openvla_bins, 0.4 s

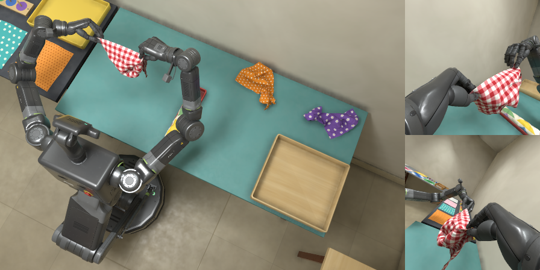R -237 -313 1303, -55 5 84, -69 -59 -42, 0, tips 14 40 126, 22 50 125, 4 50 127, -13 47 122, -28 49 110. L -428 -402 1383, 70 51 50, -66 73 17, 0, tips 15 -41 125, 22 -51 126, 4 -47 125, -12 -47 121, -28 -49 109. Base. Camera 1626, 1 -28 -96

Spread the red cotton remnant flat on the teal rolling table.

134 132 135 122 130 134 0 128 128 128 128 128 128 128 128 128 128 128 128 128 128 128 122 116 118 148 115 117 0 128 128 128 128 128 128 128 128 128 128 128 128 128 128 128 128 128 128
